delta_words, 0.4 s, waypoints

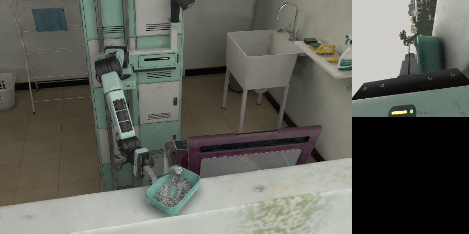R -60 950 978, 48 -4 -88, -9 99 -9, 1. Camera 2211, 1 57 82, 100 -2 0

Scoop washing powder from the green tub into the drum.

R left 1 up 25 near 18 tipaway 8 tipright 9 close 1
